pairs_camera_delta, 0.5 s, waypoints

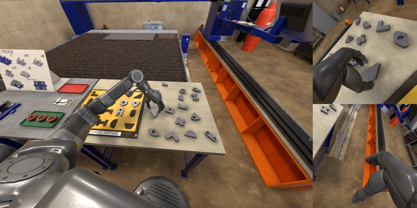R 491 158 295, 1 69 73, 34 -69 64, 96, tips 15 -12 123, 21 106 124, 4 106 125, -13 107 122, -28 104 102. L -12 29 644, 1 69 73, -93 -25 25, 51, tips 15 -14 125, 24 -80 126, 6 -80 125, -10 -40 66, -21 -39 60. Base. Head 20 45. Camera 1391, -1 -68 -73

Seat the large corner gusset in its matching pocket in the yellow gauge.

R: thumb thumb_x=+0 thumb_y=+0 thumb_z=+0 | L: position x=+0 y=+15 z=+16 grip=-1 thumb thumb_x=+0 thumb_y=+0 thumb_z=+0 index index_x=+0 index_y=+0 index_z=+0 middle middle_x=+0 middle_y=+1 middle_z=+0 ring ring_x=+0 ring_y=+0 ring_z=+0 little little_x=+0 little_y=+0 little_z=+0 | base forward=+0 left=+0 turn_left=+0.0
